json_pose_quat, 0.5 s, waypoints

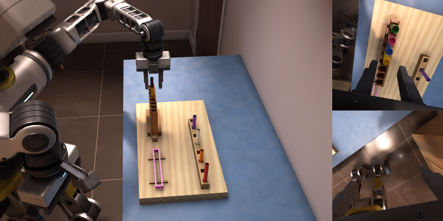R 373 -278 1200, 0 0 -100, 0 -100 0, 110. L 356 344 1027, 0 0 -100, 94 34 0, 36. Base. Camera 646 -572 1754, -19 72 -66, 97 26 0
{"right": {"position": [0.373, -0.278, 1.200], "rotation": [0.000, 1.000, 0.000, 0.000], "gripper": 0.110}, "left": {"position": [0.356, 0.344, 1.027], "rotation": [0.000, 0.573, 0.820, -0.001], "gripper": 0.036}, "base": [0.000, 0.000, 0.000]}

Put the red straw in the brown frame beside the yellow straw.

{"left": {"position": [0.465, 0.235, 1.039]}}
